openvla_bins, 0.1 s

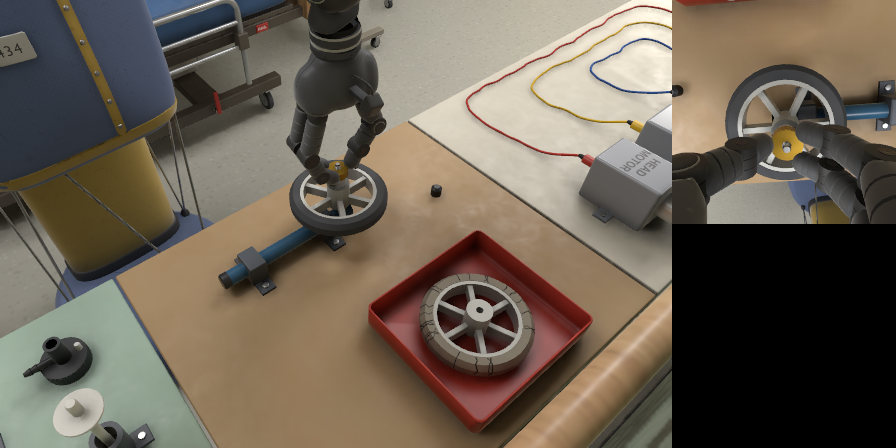R 4 -89 732, 2 66 75, -87 39 -31, 18, tips 0 -21 176, 15 20 178, -15 19 177. Camera 1384, -2 -66 -75

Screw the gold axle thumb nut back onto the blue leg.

128 128 128 129 154 157 5 128 128 128 128 128 128 128 128 128
